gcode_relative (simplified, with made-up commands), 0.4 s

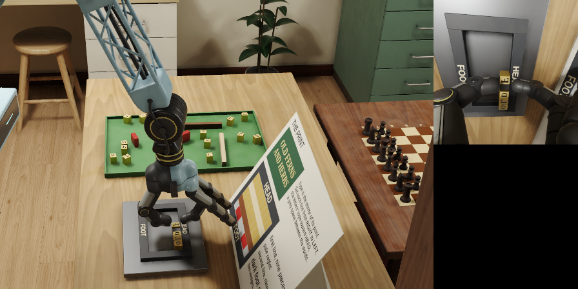R 599 -65 44, 7 1 -100, 98 17 7, 18, tips 0 -22 158, 30 120 161, 0 19 160, -30 121 160. Camera 698 -1245 1030, -1 84 -55, 100 3 3

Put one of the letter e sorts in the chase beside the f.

G91 G1 X0.8 Y44.6 Z37.2 A0.0 B-0.1 C-0.5 S18.5
M100 (index) 0.0 0.9 -0.9
M100 (ring) 0.0 1.0 -0.6
